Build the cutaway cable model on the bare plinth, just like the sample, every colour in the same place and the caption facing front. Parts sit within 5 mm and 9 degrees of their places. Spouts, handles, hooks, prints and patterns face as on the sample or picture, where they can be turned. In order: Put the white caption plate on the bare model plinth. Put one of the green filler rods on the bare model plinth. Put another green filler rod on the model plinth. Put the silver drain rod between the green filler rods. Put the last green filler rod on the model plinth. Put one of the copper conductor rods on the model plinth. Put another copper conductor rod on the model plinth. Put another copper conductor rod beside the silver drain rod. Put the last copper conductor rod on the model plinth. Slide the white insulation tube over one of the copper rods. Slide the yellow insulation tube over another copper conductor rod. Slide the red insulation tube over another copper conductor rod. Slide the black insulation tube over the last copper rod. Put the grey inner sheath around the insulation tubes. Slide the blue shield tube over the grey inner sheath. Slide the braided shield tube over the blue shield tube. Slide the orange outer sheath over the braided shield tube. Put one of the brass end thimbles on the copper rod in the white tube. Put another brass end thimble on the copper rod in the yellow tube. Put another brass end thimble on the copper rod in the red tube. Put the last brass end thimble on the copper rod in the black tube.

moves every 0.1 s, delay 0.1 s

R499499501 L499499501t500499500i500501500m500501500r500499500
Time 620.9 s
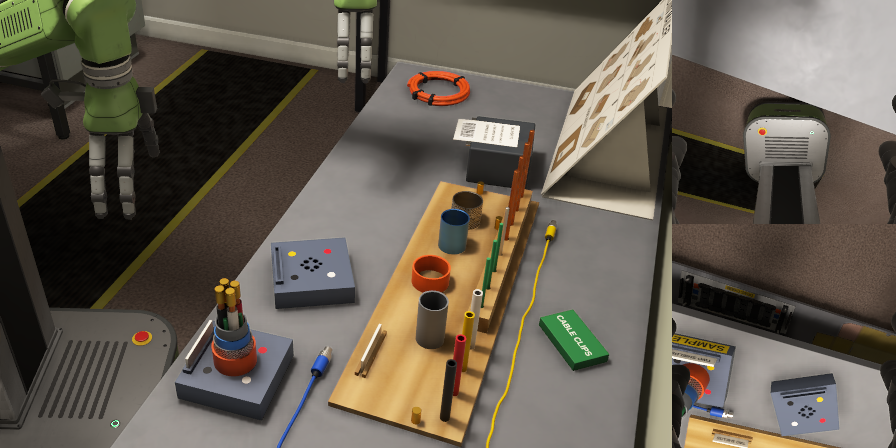C537 R430650477500600500503500600126t518426647i518574647m482574647r482426647e363611508 L509643559500600500497500400126t518574647i518426647m482426647r482574647e436592583

R503499499 L498499501500499500500t500494500i500506500m500506500r500494500
R509499496 L496499500500497500500t500488500i500512500m500512500r500488500
R517499491e517493492 L495499500500496500500t500489500i500512500m500512500r500488500
R525499488e524489489 L495500500500496500500t500491500i500511500m500511500r500489500
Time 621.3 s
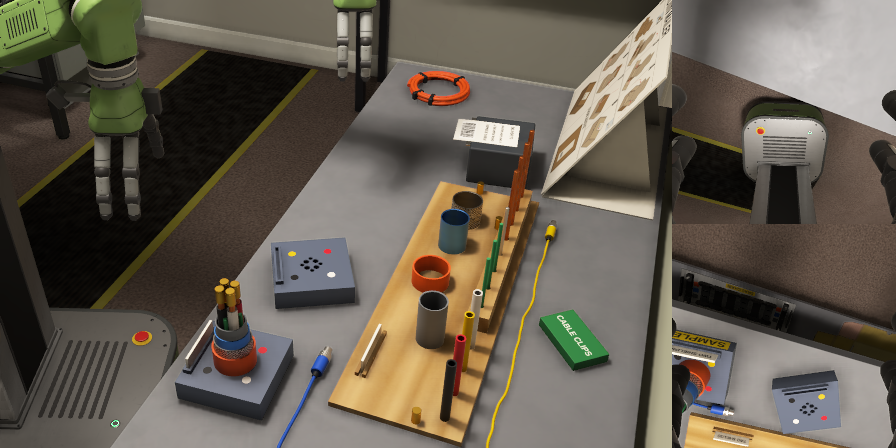C537 R432649476500600500503500600126t518426647i518574647m482574647r482426647e365611507 L508643559500600500499500400120t518568647i518432647m482432647r482568647e436593583

R533497484e532488485 L494500499500494500500t500494500i500511500m500511500r500489500
R540496481e539491482 L492500498500490500500t500495500i500511500m500511500r500489500
R545494478 L490499497500487500500t500495500i500511500m500511500r500489500
R547494477 L487499496500484500500t500493500i500511500m500511500r500489500
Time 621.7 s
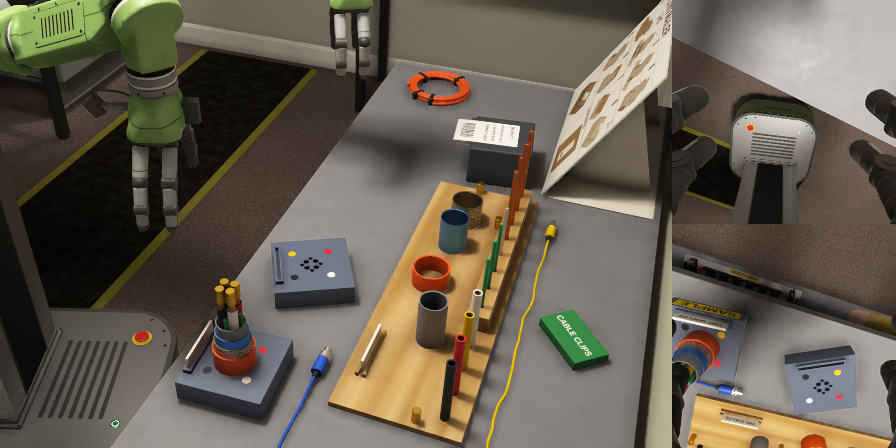C537 R448649468499600501503499600126t518426647i518574647m482574647r482426647e378606501 L506643558500600500511500401093t518557647i518448647m482448647r482552647e434594583

R545493478 L485499496500482500500t500492500i500511500m500511500r500489500
R541492480 L484499496500481500500t500491500i500512500m500512500r500488500
R533492483 L485499496500481500500t500491500i500512500m500512500r500488500
R525493486 L485499496500480500500t500491500i500512500m500512500r500488500
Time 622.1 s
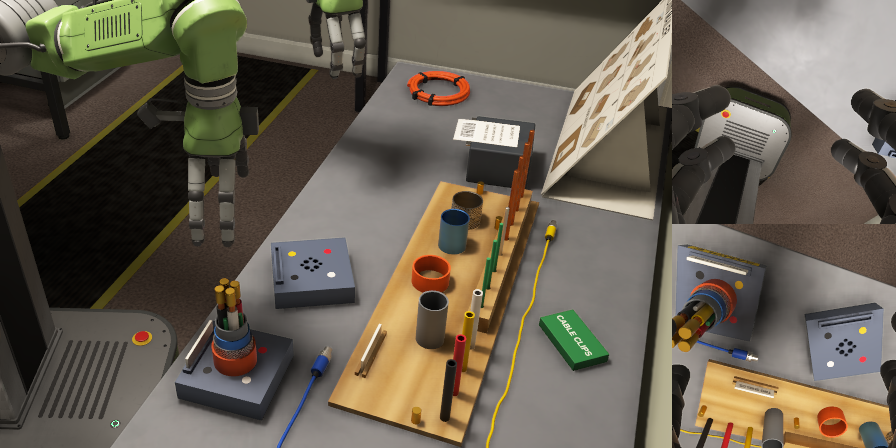C537 R466647459499600501503499600126t518426647i518574647m482574647r482426647e396602492 L500643556501600500537500407070t518547647i518461647m482461647r482539647e430599582

R514495483 L485499497500480501500t500492500i500512500m500512500r500488500
R502496478 L485499497500481501500t500490500i500512500m500512500r500488500
R490498470 L485499497500481500500t500488500i500513500m500513500r500487500
R480499464 L485499496500481500500t500488500i500511500m500511500r500489500
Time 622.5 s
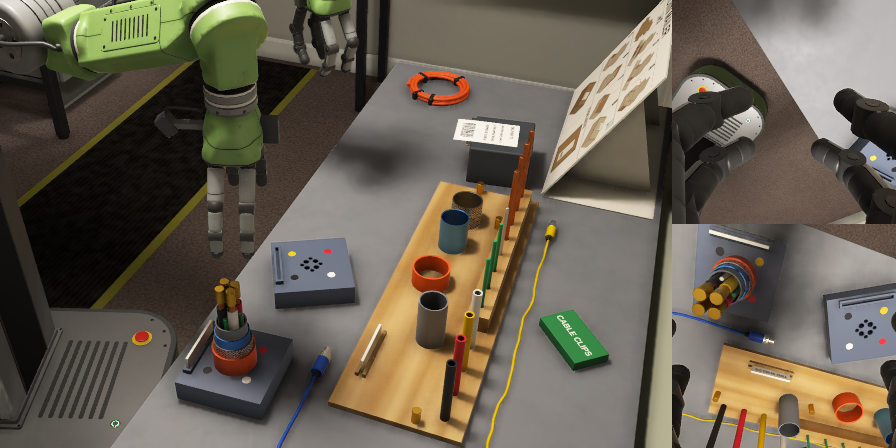C537 R471645452499600501503500600126t518426647i518574647m482574647r482426647e404599486 L495643554500600500559500419049t518538647i518473647m482473647r482527647e426603582

R473498460 L486499496500481500500t500487500i500506500m500506500r500494500
R468499459 L486499497500481501500t500487500i500504500m500504500r500496500
R465499460 L486499497500480501500t500496499i500507498m500507498r500493498
R463499462 L487499498500480500500t500489495i500518492m500518492r500482492
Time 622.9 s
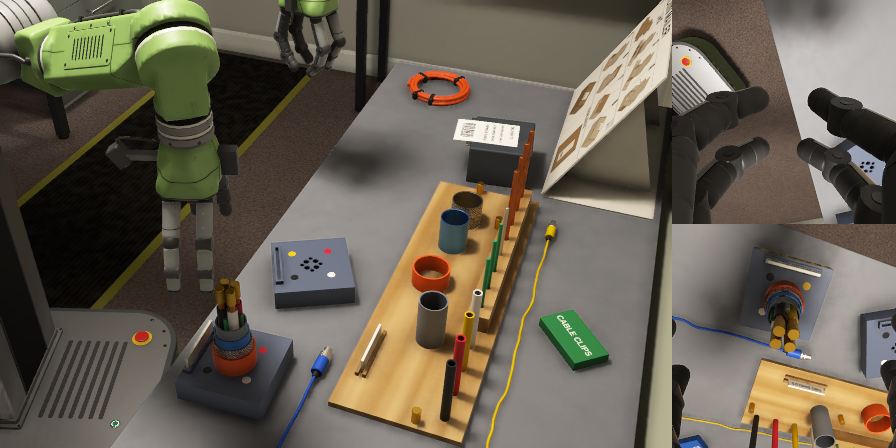C537 R459645433500600501503499600126t518426647i518574647m482574647r482426647e401599480 L489643552500600500581500442021t518520647i518483647m482483647r482517647e423606581

R462499464 L487499498500481500500t500497499i500502499m500502499r500498499
R462499466 L487499498500481500500t500497501i500495502m500495502r500505502e493501500
R465498471e489505488 L487500498500481500500e492498500
R470498477 L487498498500481500500e491496501
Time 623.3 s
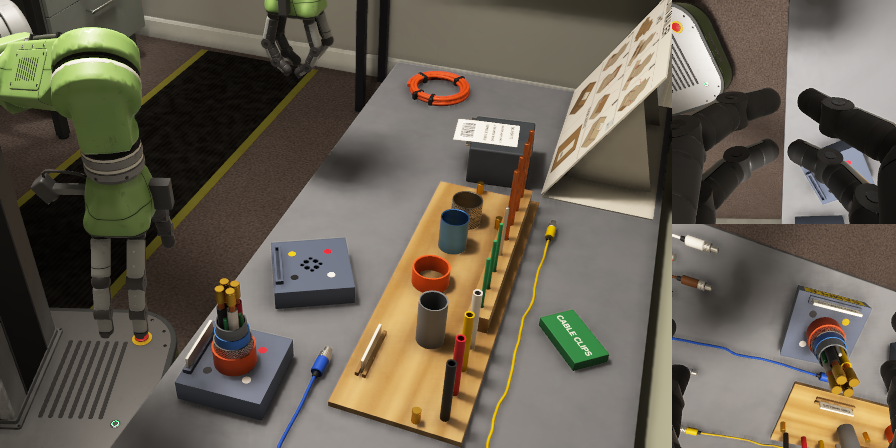C537 R444645417500600501503499600126t518426647i518574647m482574647r482426647e395600475 L484643550501600500594499467012t518516646i518488646m482488646r482512646e419609581

R476499484 L487499499500481501500e491496501
R482499489 L486499500500480502500e491494501
R489499495 L485496500500480502500e491491501
R495499499 L484496501501481503500e490488501
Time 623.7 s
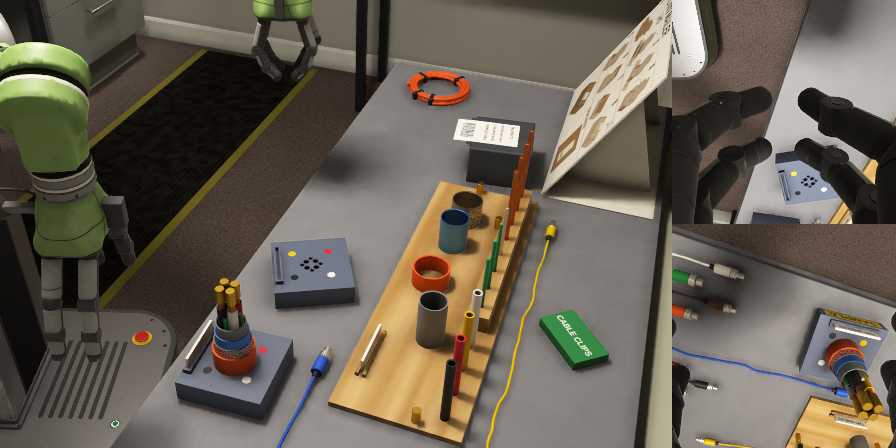C537 R436645411500600500503499600126t518426647i518574647m482574647r482426647e391601471 L481644549502600499600498492015t518516647i518485647m482485647r482515647e415611582

L483495501501481503500e491484501
L482494502502481504500e491481502
L482493502502481505500e491478501
L482493502502480506500e492475502
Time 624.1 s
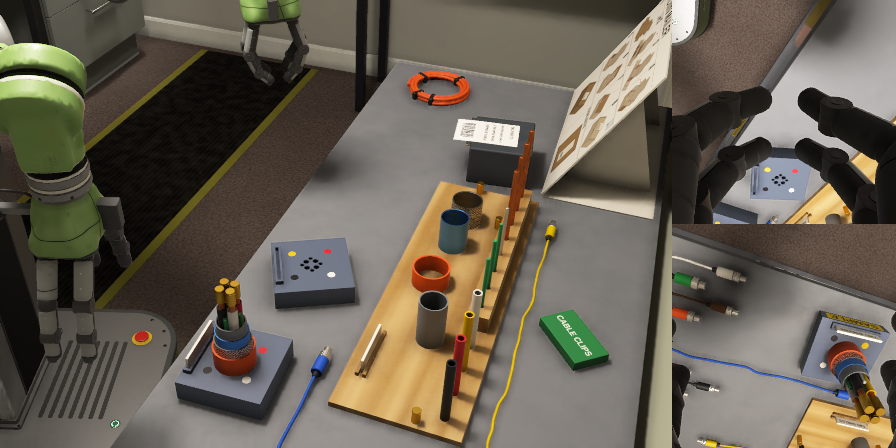C537 R435645410500600500503500600126t518426647i518574647m482574647r482426647e391602471 L476645548506600497597495523015t518516647i518485647m482485647r482515647e411614583

L481492503503480507500e492472502
L481492504503481508500e492469502
L480491504503481509500e493466502
L480490505504480509500e492463502
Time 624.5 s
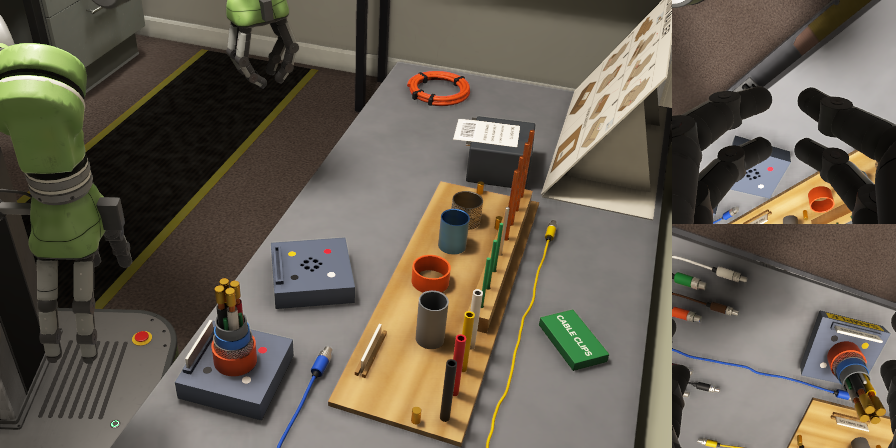C537 R435645410500600500503500600126t518426647i518574647m482574647r482426647e391602471 L471646547508600496586496550015t518516647i518485647m482485647r482515647e407617584

L480489505505481510500e493460501
L479489505505481511500e493458501
L479488505505481511500e493455501
L479488506506480512500e494452501
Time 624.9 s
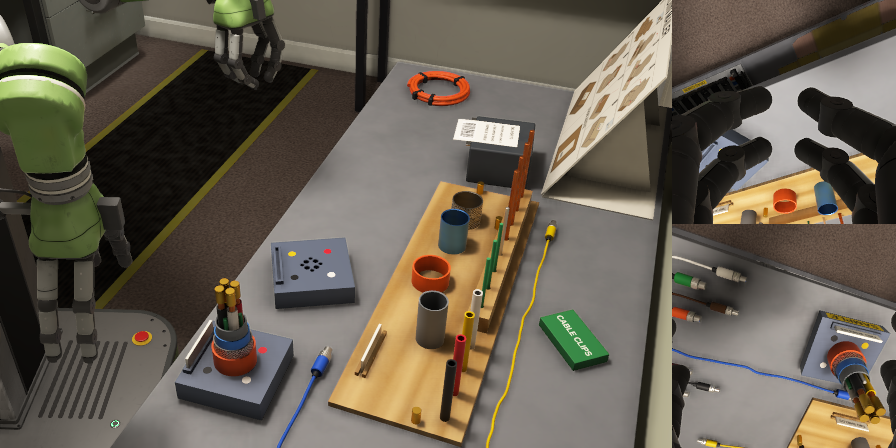C537 R435645410500600500503500600126t518426647i518574647m482574647r482426647e391602471 L466646547510599494569497573015t518516647i518485647m482485647r482515647e402620585

L479488506506480513500e495450501
L478487506507481514500e495447501
L478487506507481514500e495446500
L478486506507481515500e496444500
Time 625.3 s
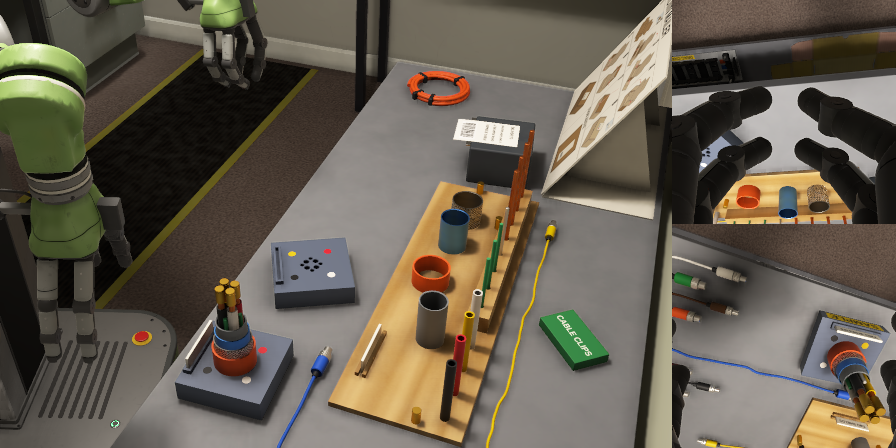C537 R435645410500600500503500600126t518426647i518574647m482574647r482426647e391602471 L462647547512599493549501587015t518516647i518485647m482485647r482515647e397623587

L479486506508481516500e497441500
L479486506509480516500e497439500
L478486506509480517500e497437500
L478485506509481517500e497435500
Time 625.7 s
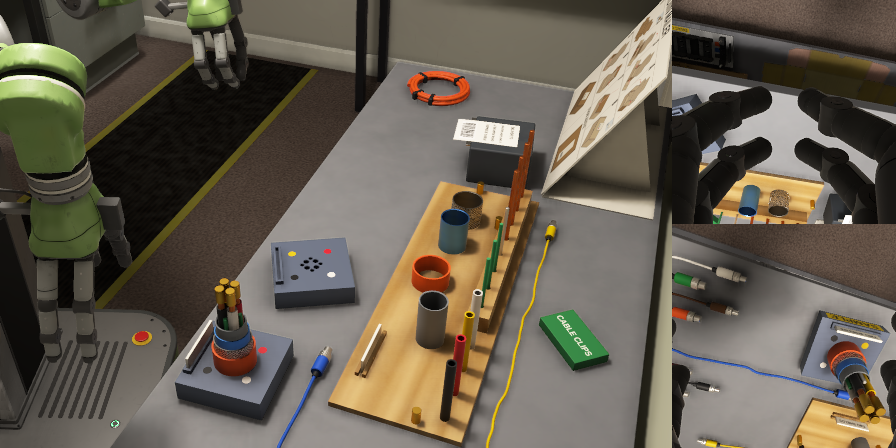C537 R435645410500600500503500600126t518426647i518574647m482574647r482426647e391602471 L455647547514599491518506598015t518516647i518485647m482485647r482515647e392625590

L478484507509481517500e497433500
L478484507510481518500e498431499
L478485506511481519500e498429499
L478485506511481519500e499428498
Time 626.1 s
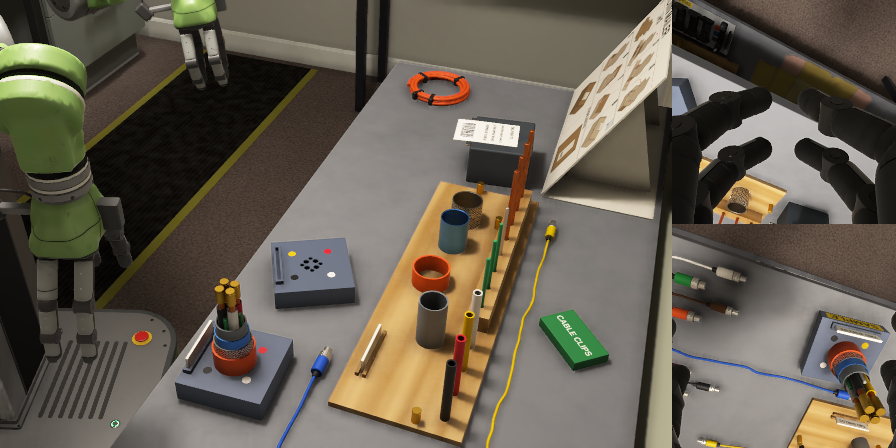C537 R435645410500600500503500600126t518426647i518574647m482574647r482426647e391602471 L449647547515598489491513599015t518516647i518485647m482485647r482515647e387627592

L478484506511480519500e499426498
L478484506512480519500e499425498
L478484505512481520500e500423498
L479483505512481520500e501422497
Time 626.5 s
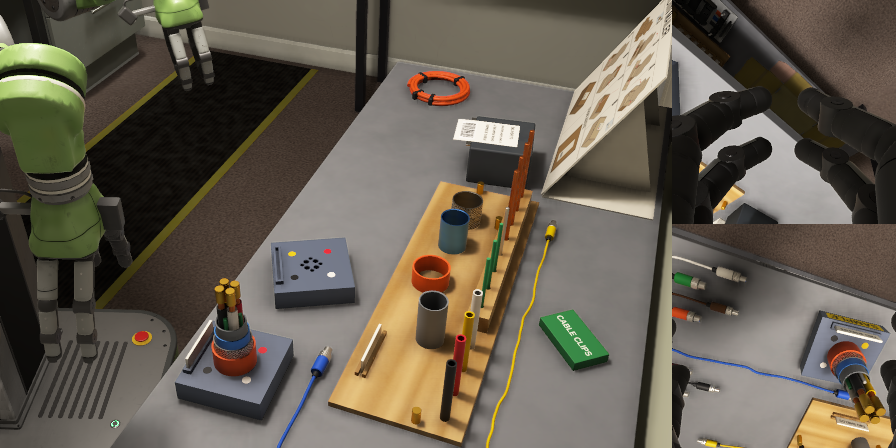C537 R435645410500600500503500600126t518426647i518574647m482574647r482426647e391602471 L442648548516598488463518591015t518516647i518485647m482485647r482515647e381628595

L479483505513481520500e501421497
L479483505514481520500e501421497
L479484504514481520500e502420496
L479483504514481520500e503419496
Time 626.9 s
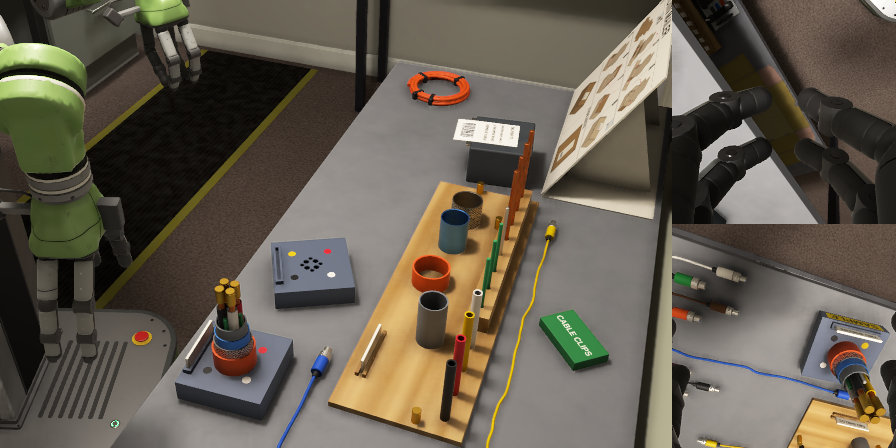C537 R435645410500600500503500600126t518426647i518574647m482574647r482426647e391602471 L435647548516598486439521577015t518516647i518485647m482485647r482515647e376629598

L483483504515485520500e505419494
Le510418491
Le512418489
R499499501 Le512418489
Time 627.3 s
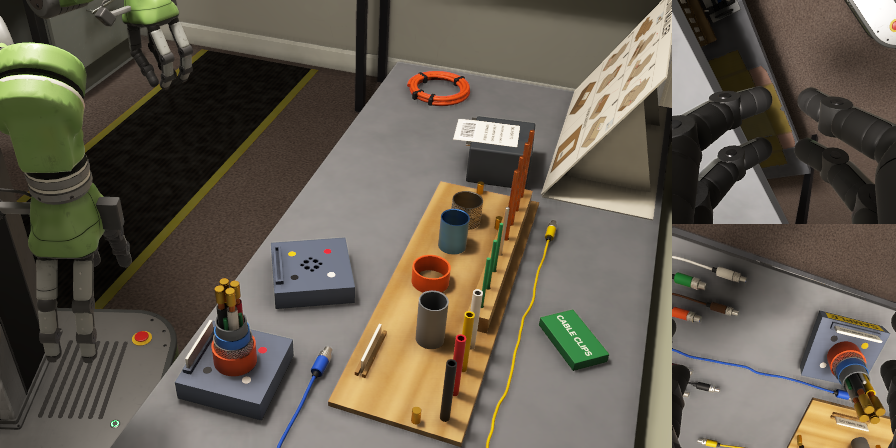C537 R434645410500600500503500600126t518426647i518574647m482574647r482426647e391602471 L431647548516598485430522567015t518516647i518485647m482485647r482515647e374629600

Le511418489
Le511418489
Le511418489
Le511418489
Le511418489
Le511418489
R498498502 Le511418489
Le511418489
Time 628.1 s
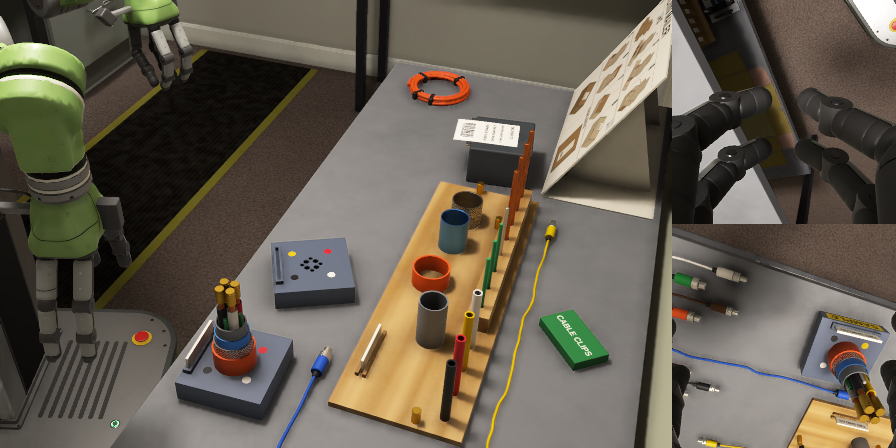C537 R434645410500600500503500600126t518426647i518574647m482574647r482426647e391602471 L431648548516598485430522568015t518516647i518485647m482485647r482515647e374629600

Le511418489
Le511418489
Le511418489
Le511418489
Le511418489
Le511418489
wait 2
L486483503516488519500e507418492
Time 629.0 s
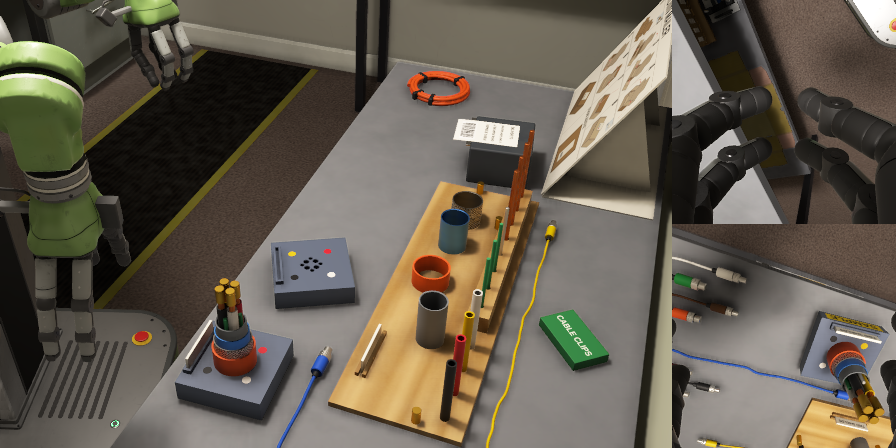C537 R434645411500600500503500600126t518426647i518574647m482574647r482426647e391602471 L431648548516598485430522568015t518516647i518485647m482485647r482515647e374629600

L479483503515480520500e503418495
L478483503515479520500e503418496
L480483503516481520500e504417494
L481481503516483519500e505417494
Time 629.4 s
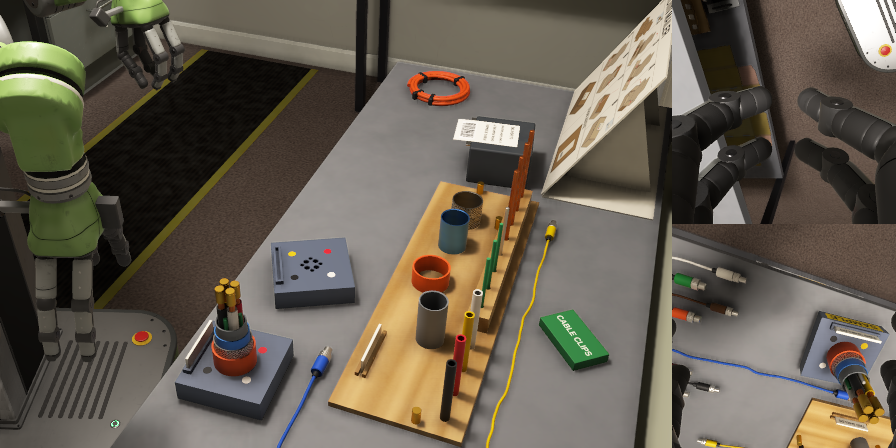C537 R434645411500600500503500600126t518426647i518574647m482574647r482426647e391602471 L427648548516598485418521553015t518516647i518485647m482485647r482515647e371630603

R500499501 L482479504516485518500e504417495
L481478504516485518500e503417496
L484476506516489516500e504417496
L487475508e504417495
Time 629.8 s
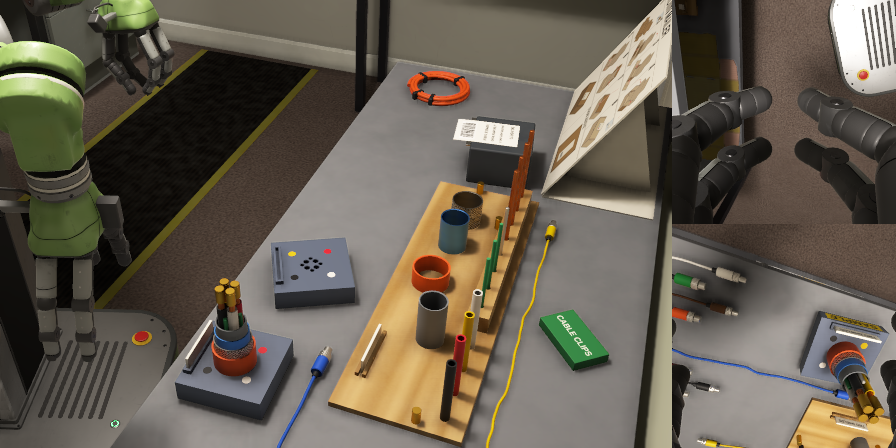C537 R434645411500600500503500600126t518426647i518574647m482574647r482426647e391602471 L422650546513598486407517532015t518516647i518485647m482485647r482515647e370630604

L486475508516493516500e504417495
Le504417495
L489474508516496515500e505417494
L491472509e505417494
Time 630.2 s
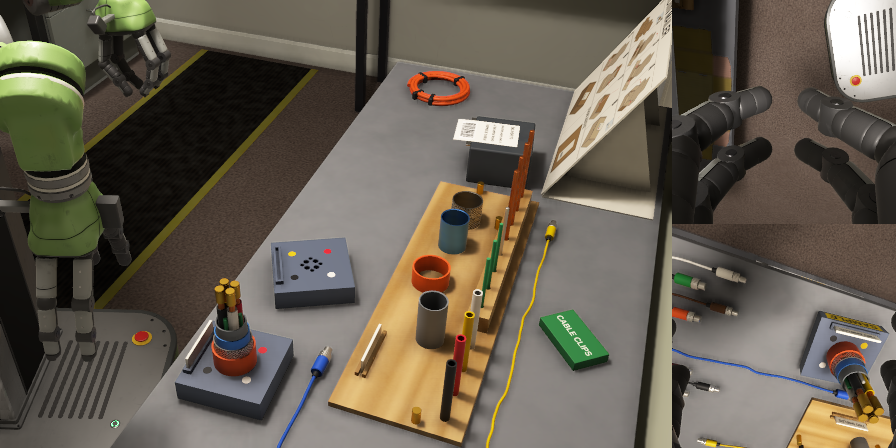C537 R434645411500600500503500600126t518426647i518574647m482574647r482426647e391601471 L420650546512598486405516527015t518516647i518485647m482485647r482515647e369630604

L491473508516498514500e505417494
L490473509e505417494
L490473509516497514500e505417495
L489473509e504417495
L488473509516496514500e504417495
Le504417495
L488473508516495514500e504417495
Le504417495
Le504417495
Le504417495
Le504417495
Le504417495
Le504417495
Le504417495
L499500501500500500500
hold
hold
L499499501
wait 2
L499500501
L499501502500502500500
L500503502501504500500
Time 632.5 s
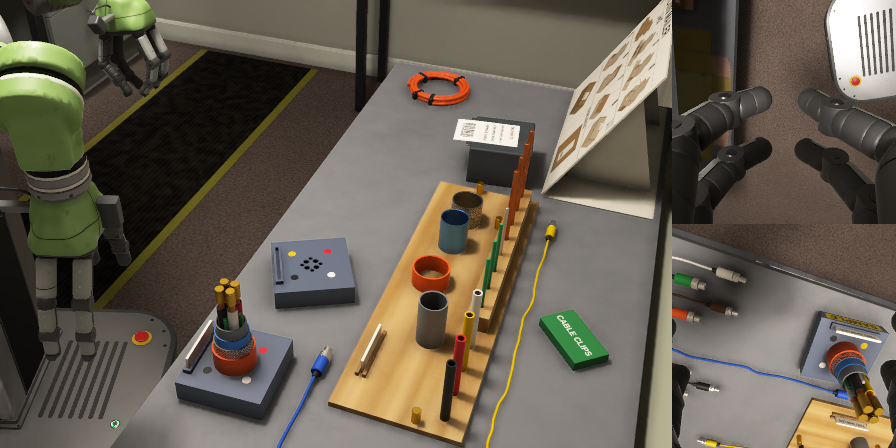C537 R434645411500600500503500600126t518426647i518574647m482574647r482426647e391601471 L420650546512598486405515527015t518516647i518485647m482485647r482515647e369630604

L500505502502505499500
L500506502502507499500
L500506503502509500500
L500506503502511500500
